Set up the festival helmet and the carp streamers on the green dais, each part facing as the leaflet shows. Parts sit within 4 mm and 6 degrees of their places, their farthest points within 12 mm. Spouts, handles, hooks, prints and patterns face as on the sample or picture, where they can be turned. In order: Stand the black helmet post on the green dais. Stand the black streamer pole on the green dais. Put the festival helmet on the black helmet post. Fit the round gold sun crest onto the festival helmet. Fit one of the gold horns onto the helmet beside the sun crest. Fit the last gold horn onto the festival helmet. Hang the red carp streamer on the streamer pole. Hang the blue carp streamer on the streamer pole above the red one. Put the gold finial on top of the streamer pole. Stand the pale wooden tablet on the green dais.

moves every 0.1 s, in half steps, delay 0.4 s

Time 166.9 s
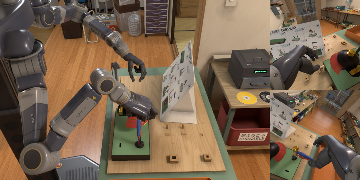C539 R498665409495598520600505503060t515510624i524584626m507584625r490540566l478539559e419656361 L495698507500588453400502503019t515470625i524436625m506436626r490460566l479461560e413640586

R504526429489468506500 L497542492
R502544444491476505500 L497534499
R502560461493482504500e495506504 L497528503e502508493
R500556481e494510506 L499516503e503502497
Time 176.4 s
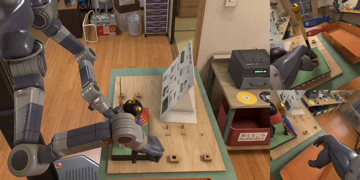C539 R501683380481598501589517542060t515509624i524584626m507584625r490540566l478539559e416653358 L473716431502588453400505504001t516461625i524444626m507445626r490457556l478458551e426673533

hold
L498502501t500493498i499503499m499503499
L498500501t500499500i500500501m500501500
L498500501500502500500t500501500i500498500m500498500
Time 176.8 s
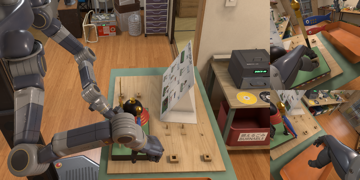C539 R501683380481598501589517542060t515509624i524584626m507584625r490540566l478539559e416653358 L473717431503588453400505504001t516461625i524444625m507445626r490457556l478458551e426673533

Lt500503500i500497500m500497500e507494502
Lt500504499i500496499m500496499
Lt500509500i500492500m500492500r500501502l500501501
L496498501i500495500r500503503l501503503
Lt499505500m500496500r500502506l500501504
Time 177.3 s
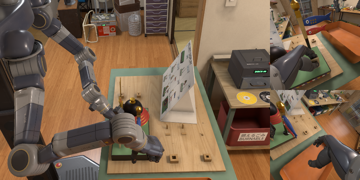C539 R501683380481598501589517542060t515509624i524584626m507584625r490540566l478539559e416653358 L473717431502588453400505504004t516462625i524443626m507443626r490457556l478458551e426673533

Lr500501504l500501503
Lr500500503l501501506
L498496501r500500502
L497482497r500500502
